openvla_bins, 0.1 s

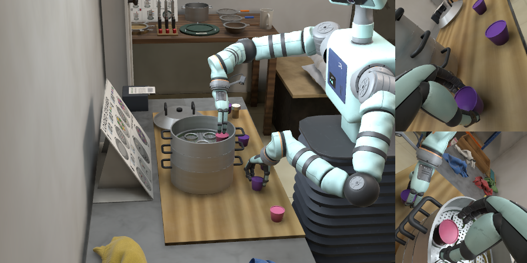R 81 -19 1833, -2 89 45, -4 45 -89, 56, tips 13 5 105, 18 73 105, 4 73 105. L 196 158 1824, -1 89 45, 68 34 -65, 38, tips 13 -13 105, 18 -63 105, 4 -62 105. Base. Camera 999, 1 -90 -44

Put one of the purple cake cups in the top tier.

129 116 141 128 130 129 180 128 128 128 128 128 128 128 128 128 128 113 120 128 123 126 67 127 129 128 128 127 128 128 128 128 128 128 128
